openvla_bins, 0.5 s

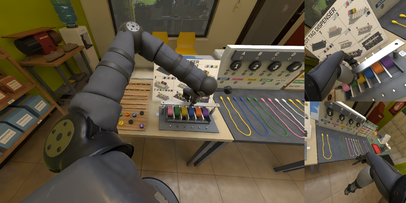R 524 73 176, 0 70 71, 72 -50 49, 96, tips 15 -12 123, 21 106 124, 4 106 125, -13 107 122, -28 104 102. L 218 11 582, 0 71 70, -7 70 -71, 18, tips 15 -31 123, 23 -64 125, 6 -63 125, -9 -40 59, -20 -37 55. Base. Head 46 45. Camera 541, 0 -70 -71

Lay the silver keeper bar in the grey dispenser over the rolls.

128 128 128 128 128 128 255 128 128 128 128 128 128 128 128 128 128 128 128 128 128 128 128 132 131 128 128 127 9 128 128 128 128 128 128 128 128 128 128 128 128 128 128 128 128 128 128 128 128
